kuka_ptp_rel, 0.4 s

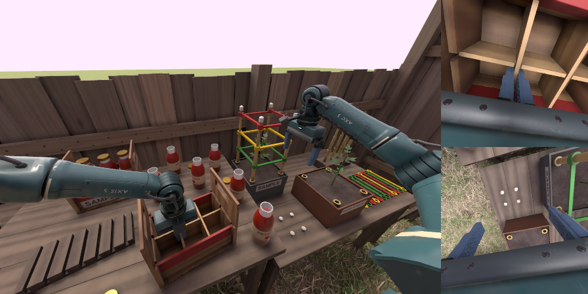R joints 77 67 -55 84 -98 112 -76, 459 -459 264, -1 0 -100, 100 1 -1, 110. L joints 102 9 -121 97 -80 60 90, 408 2 84, -1 0 -100, 15 -99 0, 5. Torso joints 410. Base. Camera 114 -30 563, 82 -29 -50, -33 -94 0

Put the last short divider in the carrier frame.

R: PTP_REL {A1 -0.02, A2 0.08, A3 0.02, A4 0.12, A5 0.05, A6 0.00, A7 0.06}
L: PTP_REL {A1 -0.05, A2 -0.09, A3 -0.05, A4 -0.01, A5 -0.12, A6 -0.10, A7 0.16}
L: GRIP(26.0)
